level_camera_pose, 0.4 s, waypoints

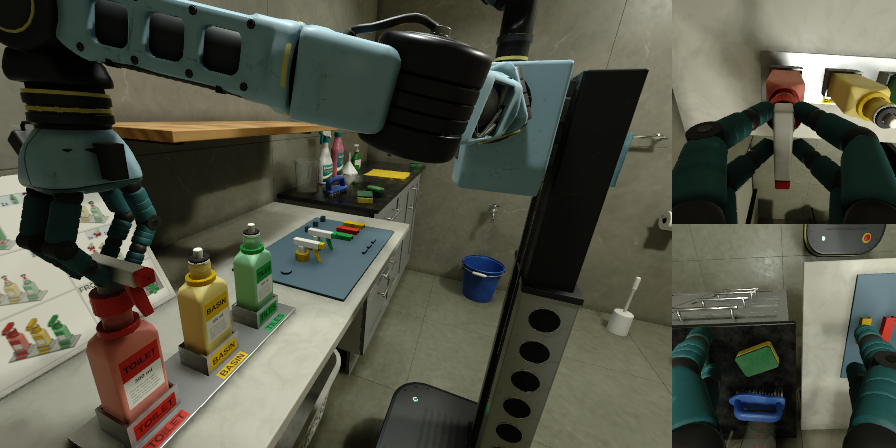R 238 121 1151, 0 100 0, -43 0 -90, 112, tips 19 -66 131, 19 66 131, -19 66 131, -19 -66 131. L -232 153 284, -2 100 -1, 36 2 93, 13, tips 19 14 131, 19 -15 131, -19 -15 130, -19 14 131. Base. Camera 376, 1 34 94, 100 -4 0
R559530538500600500457500410112t500500500i500500500m500500500r500500500 L442538321498600499536502593013t500500500i500500500m500500500r500500500 B500500500

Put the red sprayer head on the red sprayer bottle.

L442538321498600499536502593025t500507500i500494500m500495500r500507500
